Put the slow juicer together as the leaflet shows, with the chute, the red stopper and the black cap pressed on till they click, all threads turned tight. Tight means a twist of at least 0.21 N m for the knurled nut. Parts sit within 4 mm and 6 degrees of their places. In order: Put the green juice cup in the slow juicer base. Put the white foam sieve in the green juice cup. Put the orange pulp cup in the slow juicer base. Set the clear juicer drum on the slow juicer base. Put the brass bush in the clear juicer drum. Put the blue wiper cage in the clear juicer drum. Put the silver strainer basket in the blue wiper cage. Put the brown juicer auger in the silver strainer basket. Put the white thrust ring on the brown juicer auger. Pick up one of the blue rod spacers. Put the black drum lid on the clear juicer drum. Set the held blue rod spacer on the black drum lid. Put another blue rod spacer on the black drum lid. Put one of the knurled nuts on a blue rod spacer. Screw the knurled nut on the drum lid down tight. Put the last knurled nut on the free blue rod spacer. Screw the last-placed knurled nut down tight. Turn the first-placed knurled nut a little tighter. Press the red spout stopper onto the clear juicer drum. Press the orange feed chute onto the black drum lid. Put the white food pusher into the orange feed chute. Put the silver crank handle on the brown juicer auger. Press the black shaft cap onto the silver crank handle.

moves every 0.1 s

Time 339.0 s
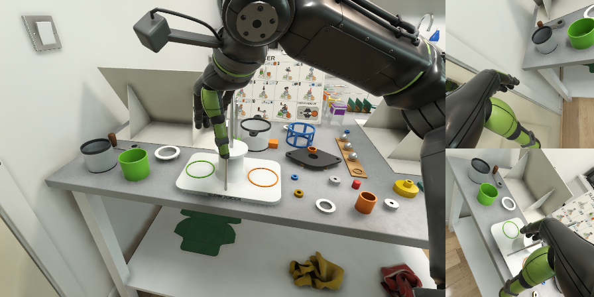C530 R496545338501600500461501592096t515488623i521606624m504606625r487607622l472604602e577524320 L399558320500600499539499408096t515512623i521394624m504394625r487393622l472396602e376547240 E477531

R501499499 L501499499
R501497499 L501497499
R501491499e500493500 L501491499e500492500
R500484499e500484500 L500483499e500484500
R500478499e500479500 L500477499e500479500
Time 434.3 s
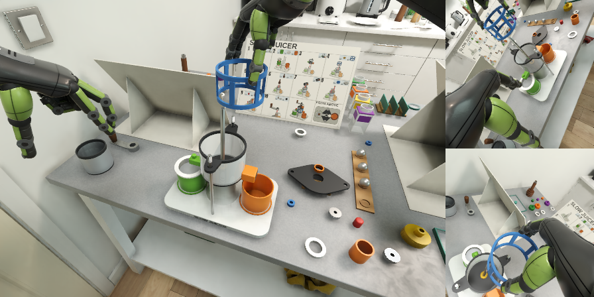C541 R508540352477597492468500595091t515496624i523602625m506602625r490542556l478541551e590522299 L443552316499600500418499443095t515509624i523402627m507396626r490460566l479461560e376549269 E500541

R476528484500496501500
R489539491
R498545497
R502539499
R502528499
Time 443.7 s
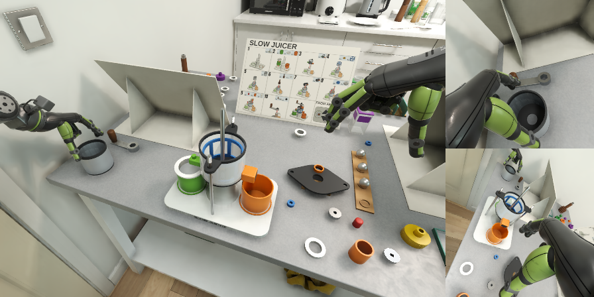C541 R559552318501600500417501556096t515488623i524605624m506606626r490540566l478539560e629541265 L401607375530595497491499400096t515510624i523397625m507396626r490460566l479461560e383569278 E500541

L501510499
hold
hold
hold
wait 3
Lt500493501i500504500m500504500
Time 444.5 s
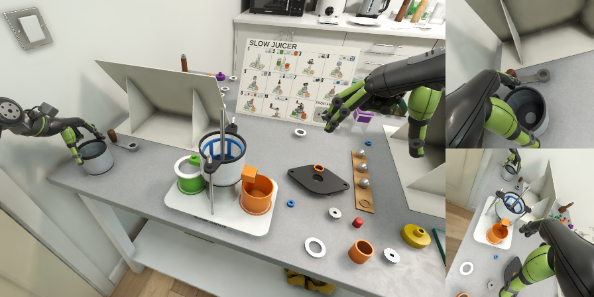C541 R559552318501600500417501556096t515488623i524605624m506606626r490540566l478539560e629541265 L401610375530595497491499400096t515510624i523397625m507397626r490460566l479461560e383570278 E500541

Li500504500
Lt500494501m500504500
Lt500496500m500504500
Lt500496500i501493498m500505500
Lt500502500m500505500
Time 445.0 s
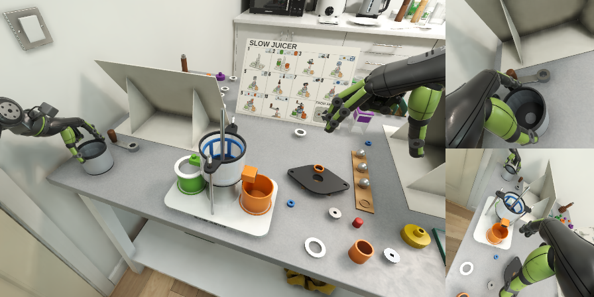C541 R559552318501600500417501556096t515488623i524605624m506606626r490540566l478539560e629541265 L401610375530595497491499400084t515502625i523403627m506403625r490460566l479461560e383570278 E500541

Lm500505500
Li500496499m500505500
Lm500505500
Lm500500499
Lt500493502i500502501m500502500r500500499l500500499
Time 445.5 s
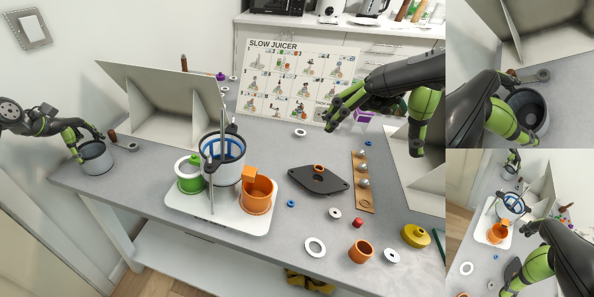C541 R559552318501600500417501556096t515488623i524605624m506606626r490540566l478539560e629541265 L401610375530595497491499400089t515506625i524397625m506408625r490460566l479461560e383570278 E500541

Lt500485502i500506502m500505500r500500497l501500497
Lt500481502i499508502m500508500
Lt500484501m500510499r500500497l501499497
Lt499489501m500512499r500500497l501500498
Lt499488501i500503501m500513499l500500498
L500499499m500513499r500500497l500500498
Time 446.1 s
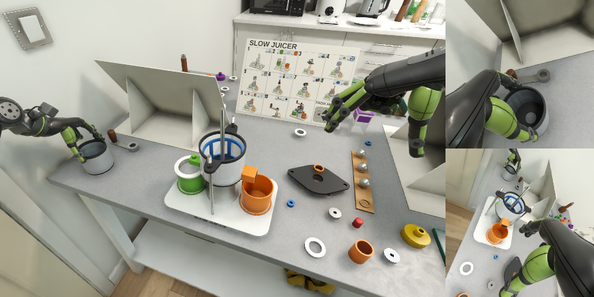C541 R559552318501600500417501556096t515488623i524605624m506606626r490540566l478539560e629541265 L401610375530595497491499400080t516500626i523404627m506407625r491460561l479460555e383570278 E500541

Ll500500498
Lr500500497l500499498
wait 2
Lt499487501r499499499l500499498
hold
L500495499
L500482499r500499499
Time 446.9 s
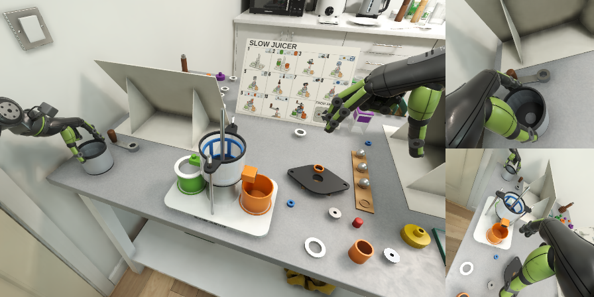C541 R559552318501600500417501556096t515488623i524605624m506606626r490540566l478539560e629541265 L401610375530595497491499400080t515500626i523404627m506407625r490459557l478459551e383570278 E500541

L501466500e499485503
L501453499e499479505
L501447498i500502500r500498499
L503445498
L508447498500501500500
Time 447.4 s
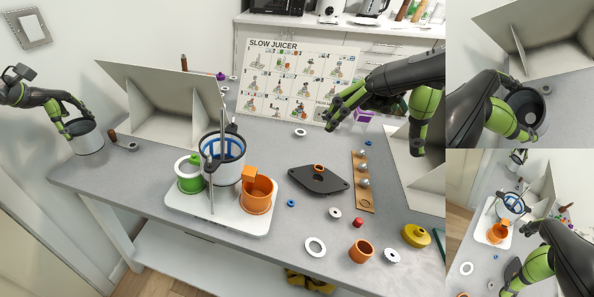C541 R559552318501600500417501556096t515488623i524605624m506606626r490540566l478539560e629541265 L401586375530595497491500400080t515500626i523405627m506407625r490457556l478459551e383560280 E500541

L516450495500503500500
L525454492500505500500
L534461490500506500500
L541467488500507500500
L544470487500508500500e507489507
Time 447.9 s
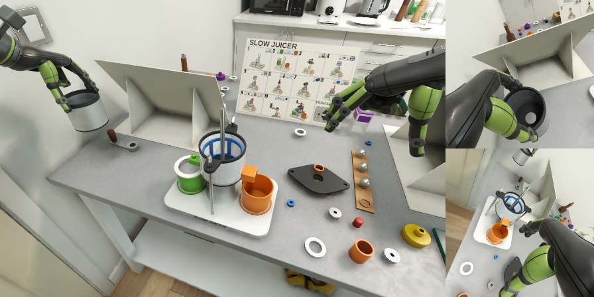C541 R559552318501600500417501556096t515488623i524605624m506606626r490540566l478539560e629541265 L416563371530595494483500402080t515500626i524405627m506407625r490457556l478459551e386552284 E500541

L544471486500508500500e508486509
L545472486500508500500
L545472486500508499500
L544473486500508499500
L544473486500508500500
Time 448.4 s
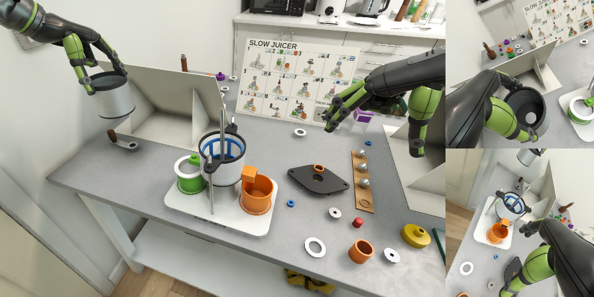C541 R559552318501600500417501556096t515488623i524605624m506606626r490540566l478539560e629541265 L440549364529595490468500405080t515500626i524405627m506407625r490457556l478459551e391546290 E500541

L545473487500508500500
L545474486500508500500
L546477486500508499500e520485512
L548482485500509499500e521486512
L549487485500509500500
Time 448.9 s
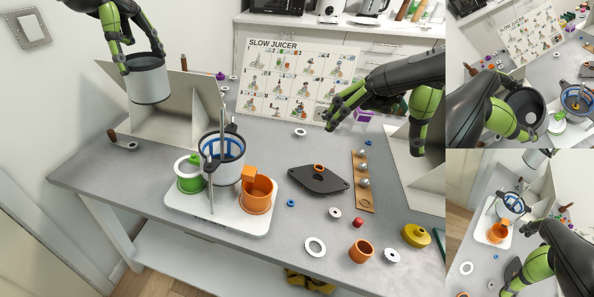C541 R559552318501600500417501556096t515488623i524605624m506606626r490540566l478539560e629541265 L465537357527595486454500411080t515500626i524405627m506407625r490457556l478459551e402538297 E500541

L550492484500509500500
L550497484501509499500
L550500484501509499500
L550502484500509500500
L544509486500508500500e523500510
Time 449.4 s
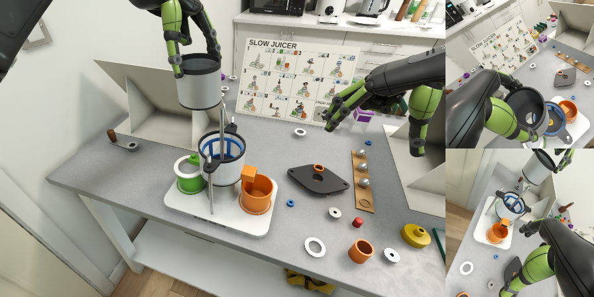C541 R559552318501600500417501556096t515488623i524605624m506606626r490540566l478539560e628541265 L492536349524595482439500420080t515500626i524405627m506407625r490457556l478459551e416536305 E500541

L528526491500505499500e507512506
L512541495500502499500
L501548498
L498546499
L499536499
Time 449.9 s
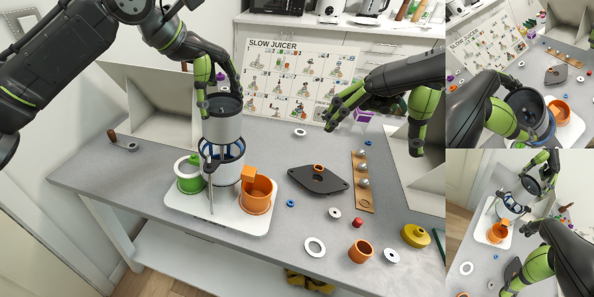C541 R558552318501600500417501556096t515488623i524605624m506606626r490540566l478539560e628541265 L500557347523595481436500423080t515500626i524405627m506407625r490457556l478459551e414548306 E500541

L500524498
L499511498
hold
hold
hold
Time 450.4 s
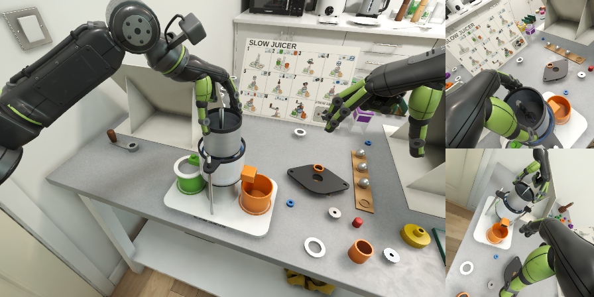C541 R559552318501600500417501556096t515488623i524605624m506606626r490540566l478539560e628541264 L500563347524595481436500423080t515500626i524405627m506407625r490457556l478459551e412552305 E500541

hold
hold
L498499499
hold
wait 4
L499499499501500501500
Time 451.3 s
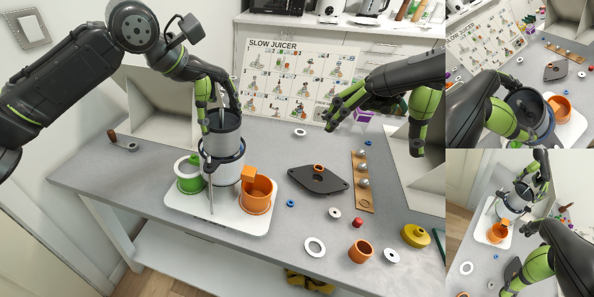C541 R559552318501600500417501556096t515488623i524605624m506606626r490540566l478539560e628541265 L500564347523595481436500423080t515500626i524405627m506407625r490457556l478459551e412552305 E500541

L502501497504500505500
L504503495507500509500
L505503494507500509500
L503503495506500506500
L501503497503500503500
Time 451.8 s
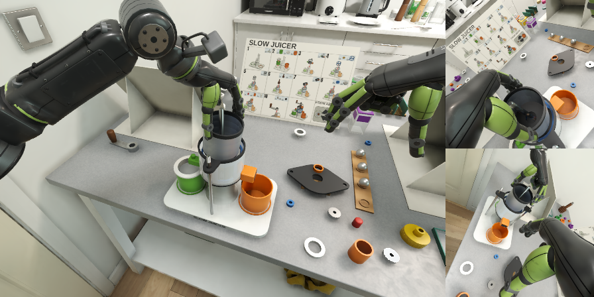C541 R559552318501600500417501556096t515488623i524605624m506606626r490540566l478539560e628541265 L501566346511599491436500423080t515500626i524405627m506407625r490457556l478459551e414549306 E500541

L499502498
L500501498
L501500497
L502499496
L502499497
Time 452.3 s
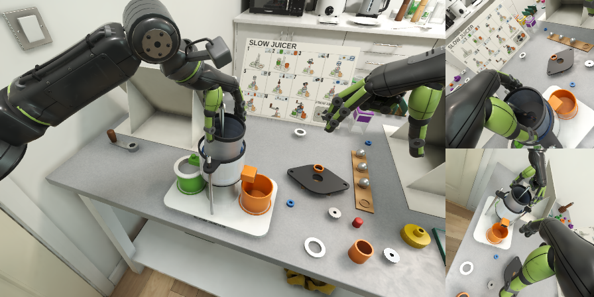C541 R559552318501600500417501556096t515488623i524605624m506606626r490540566l478539560e628541265 L502567345511599491436500423080t515500626i524405627m506407625r490457556l478459551e415549306 E500541

L500500498500500499500
L498501500499500498500
L496502501497500497500
L495502502496500495500
L495502503496500495500
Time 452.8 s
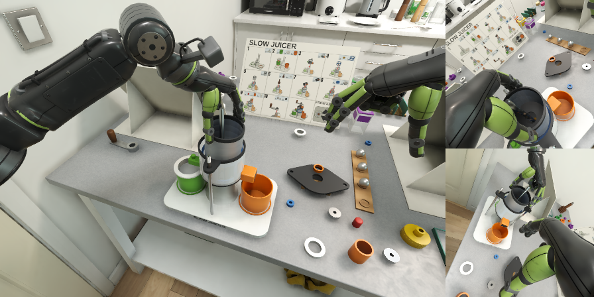C541 R559552318501600500417501556096t515488623i524605624m506606626r490540566l478539560e628541265 L502568345516598486436500423080t515500626i524405627m506407625r490457556l478459551e414551306 E500541

L494503503496500495500
L494504502497500495500
L495504502497500496500e493505497
L496502501
L498499500499500499500
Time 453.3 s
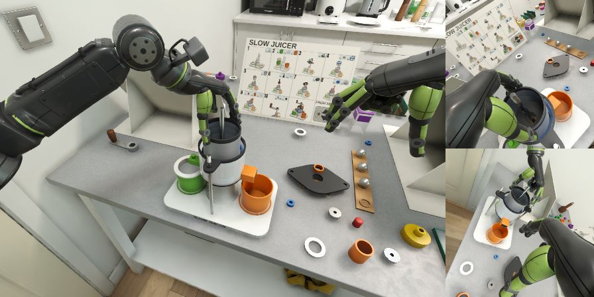C541 R559552318501600500417501556096t515488623i524605624m506606626r490540566l478539560e628541265 L500570347522596481436500423080t515500626i524405627m506407625r490457556l478459551e411554305 E500541

hold
hold
hold
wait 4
L499506499
L499513499
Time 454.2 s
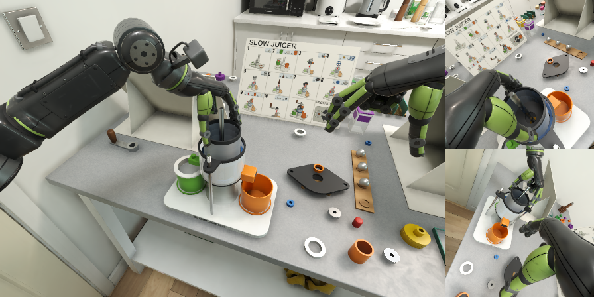C541 R559552318501600500417501556096t515488623i524605624m506606626r490540566l478539560e628541265 L500572347523596481436500423080t515500626i524405627m506407625r490457556l478459551e411555305 E500541

L498515499500500501500t500488501
L498513499
L499508499
hold
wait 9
Lt500492501m500508500
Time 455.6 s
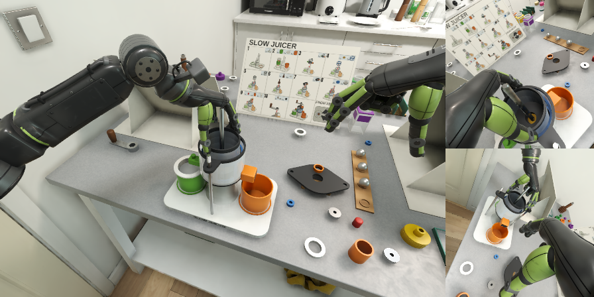C541 R559552318501600500417501556096t515488623i524605624m506606626r490540566l478539560e628541265 L500577347522596481436499423080t515500626i524405627m506407625r490457556l478459551e410558304 E500541

Lt500499500i500501500m500501500
Lt500502500i500498500m500498500
hold
hold
Li500501500m500495500r500501502l500501501
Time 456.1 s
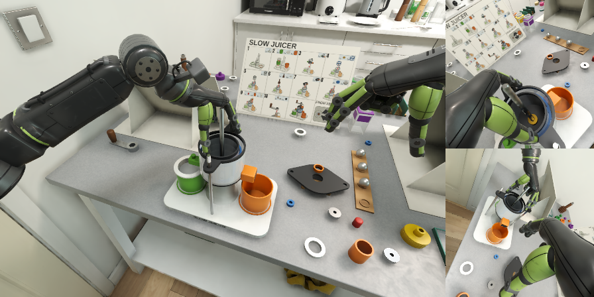C541 R559552318501600500417501556096t515488623i524605624m506606626r490540566l478539560e628541265 L500577347522596481436499423084t515503625i524403627m506405625r490457556l478459551e410558304 E500541

Lt500502499i500500499m500494500r500502504l500501503
Lt500503499i500498499r500501503l501502506
Lt500503499i500496499r500501506
Lt500502500i500497499l500500503
Lt500502500l500500503
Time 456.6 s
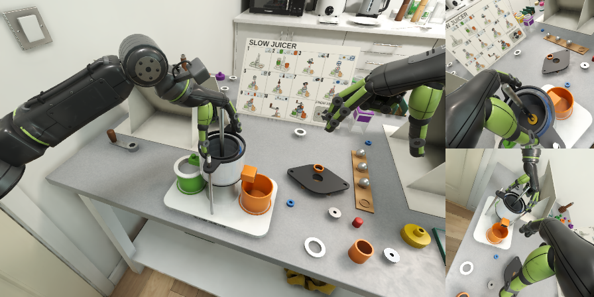C541 R559552318501600500417501556096t515488623i524605624m506606626r490540566l478539560e628541265 L500577347522596481436499423091t515506625i524400626m506399625r490459563l479461557e410558304 E500541

Lt500501500r500500502l500500502
Lr500500502
Ll500500501
Lr500501502
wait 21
Lt500501500i500499500m500499500
Lt500503499i500496500m500497500
Lm500497500
hold
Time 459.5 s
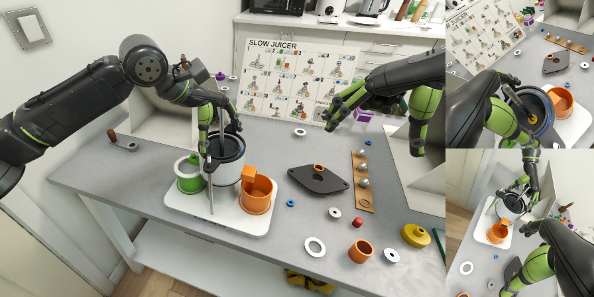C541 R559552318501600500417501556096t515488623i524605624m506606626r490540566l478539560e628541265 L500577347522596481436499423096t515509624i524396625m506397625r490460566l478461559e410558304 E500541

hold
hold
hold
R499498500500502500500 L495493497
R498498502500506500500 L489483495501498501500
R497497504501511500500 L477477490502496503500
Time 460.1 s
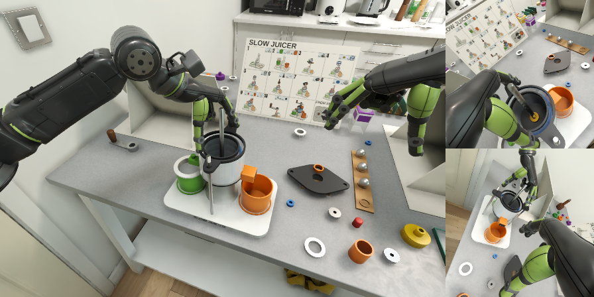C541 R558552319500600500421501561096t515488623i524605624m506606626r490540566l478539560e628540265 L497572346521596482437499422096t515510624i524396625m506396625r490460566l478461559e409556304 E500541

R497496504501514500500 L465477484503494505500
R496495505500516500500 L458478481503492506500
R496495505500516499500 L456479480503492506500
R496496506500516499500 L456479480503492506500
R497496506500516500500 L456479480503492507500e474483476
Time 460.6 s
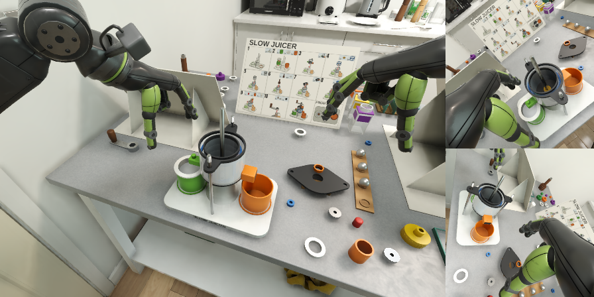C541 R557550323501600500443501582096t515488623i524605624m506606626r490540566l478539560e627538267 L474561336513599491450499414096t515510624i524396625m506396625r490460566l478461559e395549294 E500541

R497495506501516500500 L456479481503493507500
R497495505501515500500e495489504 L457479480503493506500
R497496504500513500500 L458480481503493506500
R498497502500510500500 L459481481503493506500
R499499501500506499500 L465483484502493505500
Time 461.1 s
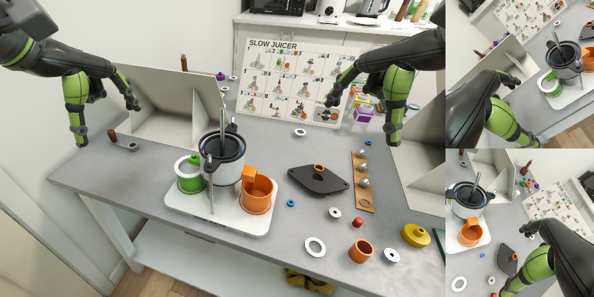C541 R556549326501600500463500593096t515488623i524605624m506606626r490540566l478539560e625533269 L451551327502600498462499407096t515510624i524396625m506396625r490460566l478461559e383544280 E500541

R499499500 L474487488501495504500
R500499500 L485492492501497503500
L494496496
L499498499
hold
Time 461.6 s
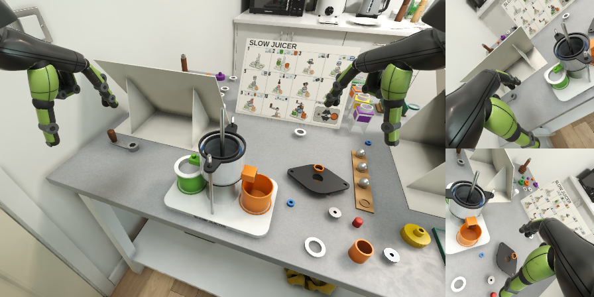C541 R556549326501600500464501593096t515488623i524605624m506606626r490540566l478539560e624533270 L445548324499600499466499406096t515510624i524396625m506396625r490460566l478461559e380542275 E500541

hold
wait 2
R500499498 L501499498
hold
L501499499
R499499498
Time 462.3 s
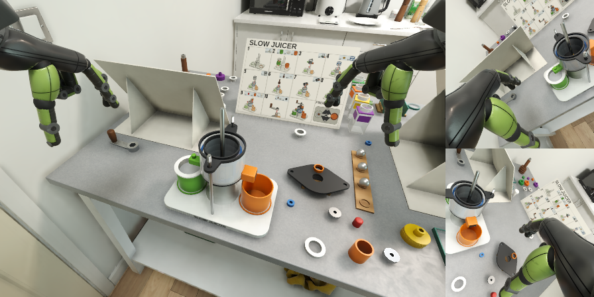C541 R556549326501600500464501593096t515488623i524605624m506606626r490540566l478539560e624533270 L446548324499600499466499406096t515510624i524396625m506396625r490460566l478461559e380542275 E500541

hold
hold
hold
B499497499
B498492498
B496487497
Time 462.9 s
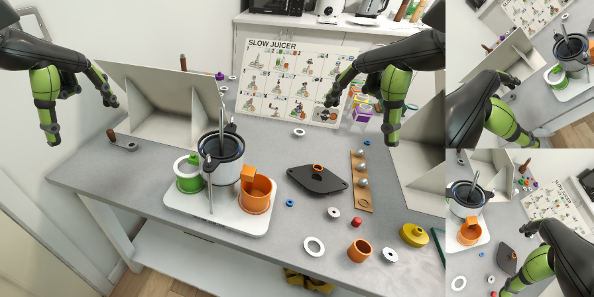C541 R556549326502600500464501593096t515488623i524605624m506606626r490540566l478539560e625533270 L446549324499600499466499406096t515510624i524396625m506396625r490460566l478461559e381542275 E500541

R504499498 B494481495
B493476493
B492471492
B490466491
B489461490
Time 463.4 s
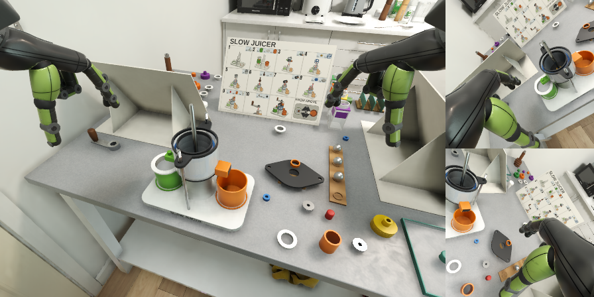C541 R556548326502600500464501593096t515488623i524605624m506606626r490540566l478539560e625533270 L446549324499600499466499406096t515510624i524396625m506396625r490460566l478461559e381542275 E500541

B487457489
L502499498 B486453488
B485450487
B484446486
B483443485
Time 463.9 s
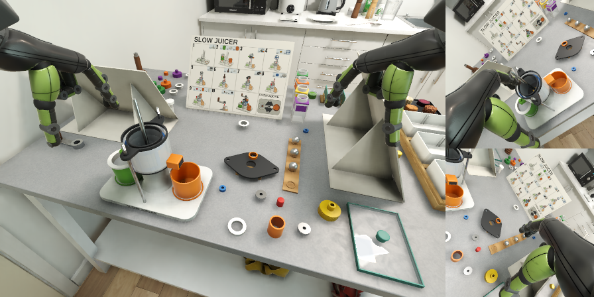C541 R556548326502600500464501593096t515488623i524605624m506606626r490540566l478539560e625533270 L446549324499600499466499406096t515510624i524396625m506396625r490460566l478461559e380542275 E500541

B482440484
B481437483
B480435482
B479433482
B479432482
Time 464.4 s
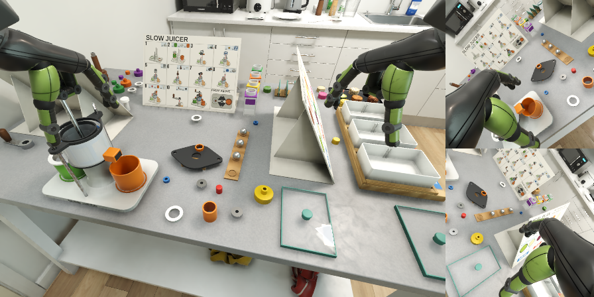C541 R556549326502600500464501593096t515488623i524605624m506606626r490540566l478539560e625533270 L446549324499600499466499406096t515510624i524396625m506396625r490460566l478461559e380542275 E500541

B479431482
B479431482
B479431482
B479431482
B479432482
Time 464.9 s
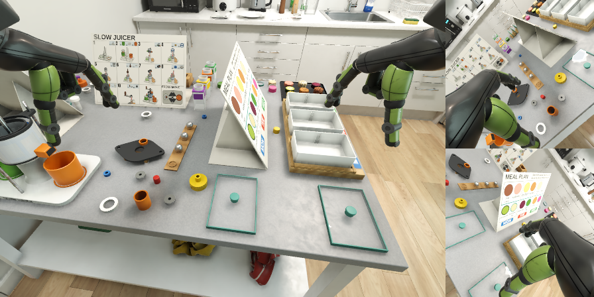C541 R556549326501600500464501593096t515488623i524605624m506606626r490540566l478539560e624533270 L446549324499600499466499406096t515510624i524396625m506396625r490460566l478461559e380542275 E500541

B480433482
B480434482
B481436483
B482439484
B482442484
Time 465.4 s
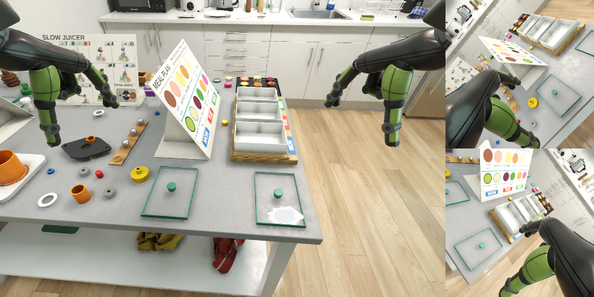C541 R556549326501600500464501593096t515488623i524605624m506606626r490540566l478539560e624533270 L446548324499600499466499406096t515510624i524396625m506396625r490460566l478461559e380542276 E500541

B483444485
B484448486
B486452487
B487456488
B488460490
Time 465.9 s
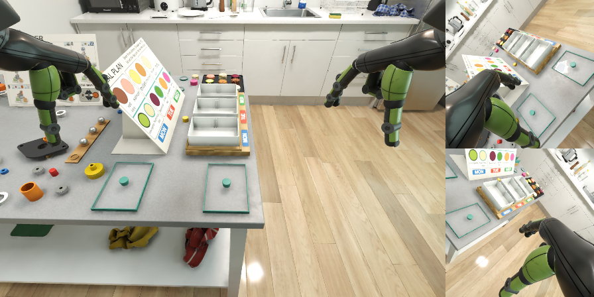C541 R556549326501600500464501593096t515488623i524605624m506606626r490540566l478539560e624533270 L446548324499600499466499406096t515510624i524396625m506396625r490460566l478461559e379542276 E500541

B489464491
B491469492
B493474493
B494479495
B495484496
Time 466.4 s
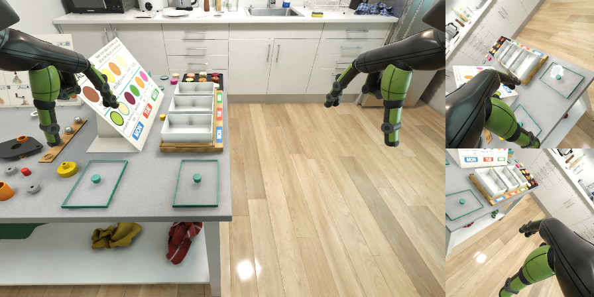C541 R556549326501600500464501593096t515488623i524605624m506606626r490540566l478539560e624533270 L446548324499600499466499406096t515510624i524396625m506396625r490460566l478461559e379542275 E500541

B497490497
B499495499
B500498502
B500495507
B500490514
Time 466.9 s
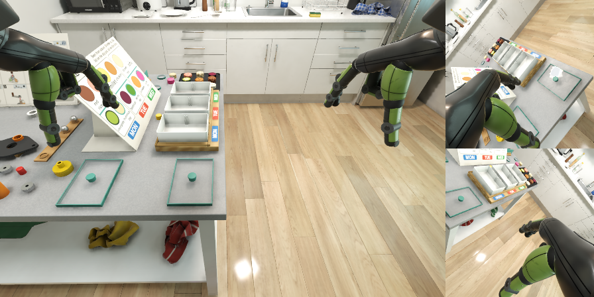C541 R556548326502600500464501593096t515488623i524605624m506606626r490540566l478539560e625533270 L446549324499600499466499406096t515510624i524396625m506396625r490460566l478461559e381542275 E500541

B500485521
B501480528
B501474535
B501470541
B501466546
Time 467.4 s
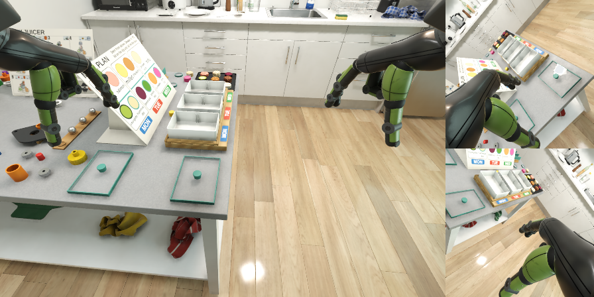C541 R556549326502600500464501593096t515488623i524605624m506606626r490540566l478539560e625533270 L446549324499600499466499406096t515510624i524396625m506396625r490460566l478461559e380542276 E500541

B502462552
B502459557
B503455562
B503452567
B503449571
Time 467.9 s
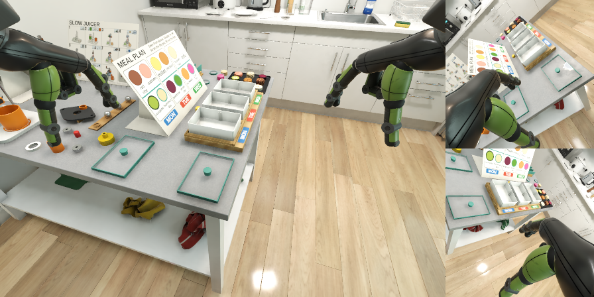C541 R556548326502600500464501593096t515488623i524605624m506606626r490540566l478539560e625533270 L446549324499600500466499406096t515510624i524396625m506396625r490460566l478461559e380542276 E500541

B504446574
B504444577
B504442580
B504441582
B505439584
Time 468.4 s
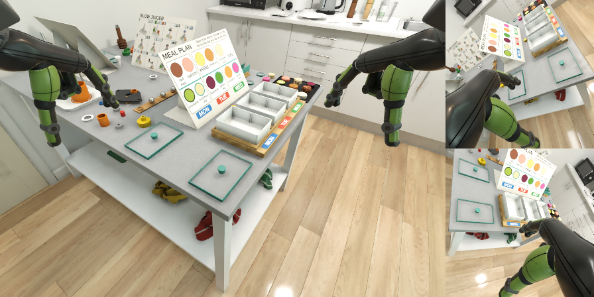C541 R556548326502600500464501593096t515488623i524605624m506606626r490540566l478539560e626533274 L446549324499600500466499406096t515510624i524396625m506396625r490460566l478461559e382542272 E500541

B505439585
B505439585
B505439584
B505439583
B504441582
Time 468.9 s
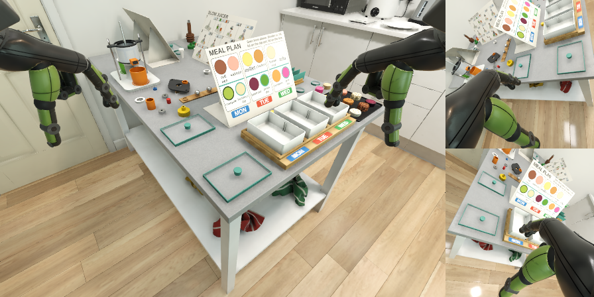C541 R556548326501600500464501593096t515488623i524605624m506606626r490540566l478539560e626533274 L446549324499600500466499406096t515510624i524396625m506396625r490460566l478461559e382542272 E500541

B504442581
B504444578
B504446575
B504448571
B503451568
